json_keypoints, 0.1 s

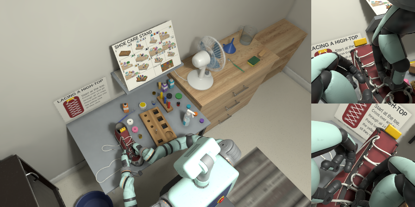R 490 86 89, 24 18 -96, 97 -13 21, 0, tips 14 32 90, 16 44 92, 5 37 55. L 494 118 93, 46 -61 -64, -81 1 -58, 6, tips 15 -26 90, 15 -53 92, 5 -37 62. Base. Camera -18 365 1505, 42 -36 -83, -62 -78 3
{"right": {"points": [462.0, 64.2, 203.8, 480.7, 87.0, 87.1, 500.0, 84.3, 91.3], "thumb": [14.5, 31.7, 90.4], "index": [15.8, 43.6, 91.8], "middle": [5.0, 37.3, 54.6]}, "left": {"points": [439.2, 191.3, 170.5, 483.3, 117.8, 85.5, 504.6, 117.5, 100.8], "thumb": [15.0, -25.9, 90.3], "index": [15.1, -52.5, 92.1], "middle": [5.3, -36.9, 62.1]}, "base": [0.0, 0.0, 0.000]}

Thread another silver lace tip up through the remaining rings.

{"right": {"points": [461.0, 61.7, 205.0, 479.9, 82.8, 88.0, 499.2, 80.2, 92.3], "thumb": [14.9, 35.0, 88.8], "index": [16.3, 39.5, 89.1], "middle": [4.9, 37.3, 55.0]}, "left": {"points": [437.6, 198.7, 174.9, 481.5, 125.1, 89.8, 502.9, 124.8, 105.3], "thumb": [15.1, -25.3, 90.6], "index": [15.1, -52.5, 92.0], "middle": [5.2, -36.9, 62.2]}}
